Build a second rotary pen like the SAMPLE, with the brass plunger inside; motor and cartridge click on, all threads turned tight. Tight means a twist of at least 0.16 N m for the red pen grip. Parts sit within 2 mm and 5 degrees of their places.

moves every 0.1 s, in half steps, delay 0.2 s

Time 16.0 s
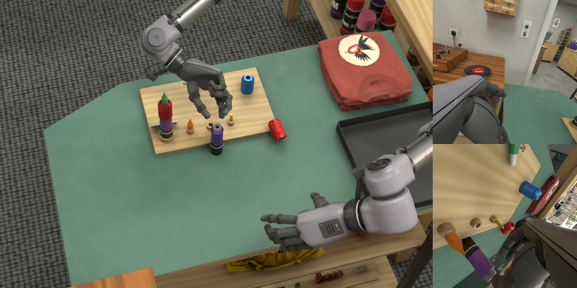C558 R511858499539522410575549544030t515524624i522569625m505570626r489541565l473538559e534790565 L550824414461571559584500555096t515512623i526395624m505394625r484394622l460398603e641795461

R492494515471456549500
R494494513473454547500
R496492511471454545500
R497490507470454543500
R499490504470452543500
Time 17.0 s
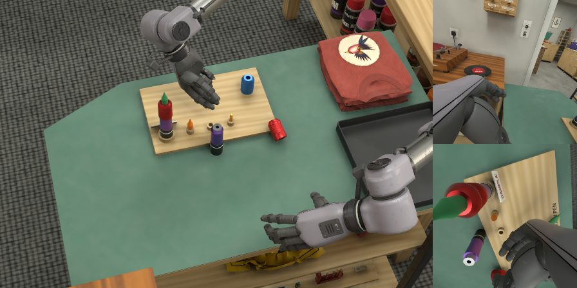C558 R510854504580534450476594525030t515525624i522569625m505570626r489540566l473538559e544791569 L550824414461571559584500555096t515512623i526395624m505394625r484394622l460398603e641795461

R503482481470454543500
R505482481470452543500
R509482480472450541500
R511482480474450539500
R509482480472450539500
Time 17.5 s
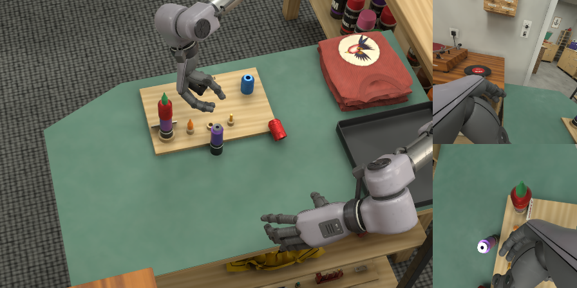C558 R511850501579555474440578482030t515525624i522569625m505570626r489540566l473538559e552793569 L550824414461571559584500555096t515512623i526395624m505394625r484394622l460398603e641795461

R509484482474448539500
R512486484476448538500
R513488482476448540500
R513490482476448540500
R511490480476448540500
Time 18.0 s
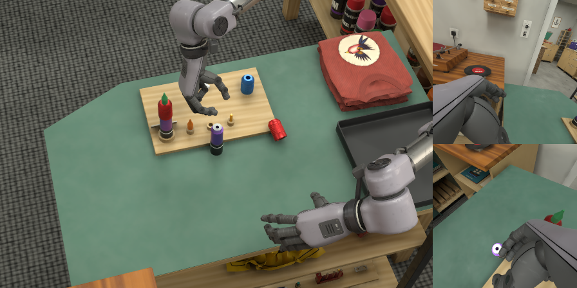C558 R513847497563578493437545437030t515525624i522569625m505570626r489540566l473538559e561793568 L550824414461571559584500555096t515512623i526395624m505394625r484394622l460398603e641795461

R509490480478448540500
R509492480480448542500
R507494481481450544500
R503496481482454543500
R501500484486460539500
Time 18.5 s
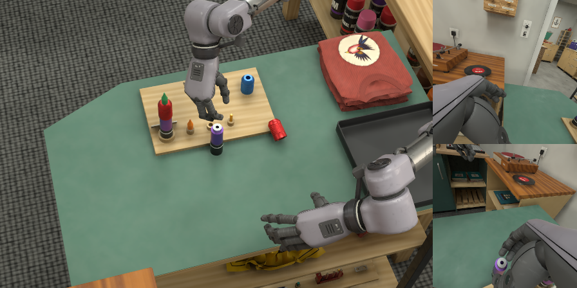C558 R515845492531595498464510407030t515525624i522569625m505570626r489540566l473538559e570793565 L550824414461571559584500555096t515512623i526395624m505394625r484394622l460398603e641795461

R500502486489468534500
R498506488490474528500
R499514492493480519500
R499520496496488513500
R500514498499494508500
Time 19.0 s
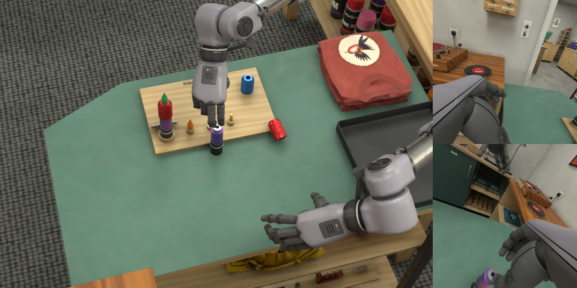C558 R514847488505600494491494401030t515525624i522569625m505570626r489540566l473538559e575793564 L550824414461571559584500555096t515512623i526395624m505394625r484394622l460398603e641795461

hold
hold
hold
R498512500
R498524500
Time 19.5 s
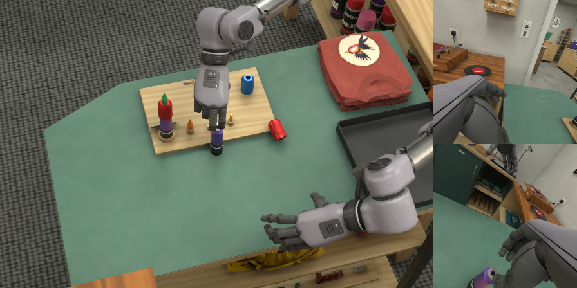C558 R513849488501600494493494400030t515525624i522569625m505570626r489540566l473538559e576793563 L550824414461571559584500555096t515512623i526395624m505394625r484394622l460398603e641795461

R498530500
R500530500i500498500m500498500
R500528500t500504501i499495500m500494500
R500522500t500504500i499495500
R500514500t500505500i499494500m500494500
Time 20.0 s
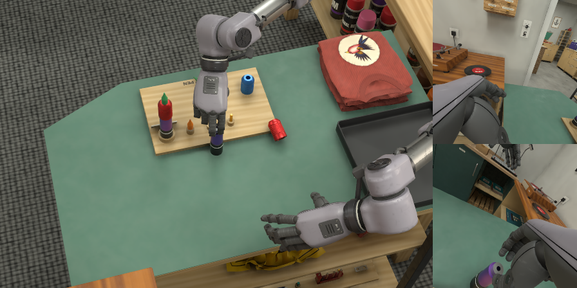C558 R513856488501600494493494400027t515525624i522567626m505568626r489540566l473538559e574793563 L550824414461571559584500555096t515512623i526395624m505394625r484394622l460398603e641795461

R500508500t500505500i499494500m500494500
Ri499494500m500494500
Rt500499500m500494500
Rt501508498i500495498m500496498
Rt502525491i499489495m500490494r500500498l500500498
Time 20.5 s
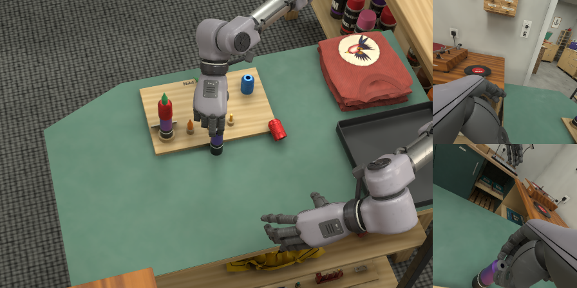C558 R513858488501600494493494400016t515529625i522560626m505559626r489540566l473538559e574793562 L550824414461571559584500555096t515512623i526395624m505394625r484394622l460398603e641795461

Rt505539482i499483492m500485490r500500497
Rt505541479i498479491m500482490l500500497
R500502500t505537483i498480492m500484492r500500497
R502506502t504528488i499483494m500488494r500500497l500500498
R505512503t505527489l500500498
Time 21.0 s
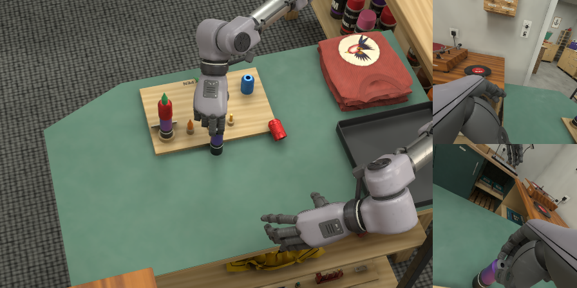C558 R513858488501600494493494400011t514533624i522560625m505558625r489540562l473538556e574793562 L550824414461571559584500555096t515512623i526395624m505394625r484394622l460398603e641795461

R507518505502500498500t505532486i499482493m500486493r500500497l500500498
R507524507t506535483i498480491m500484492l500501498
R509532509t506539480i498478490m500482490r500501497l500501498
R514536510l500501498
R514538512504500497500i498479491m500482491r500501498l500501498
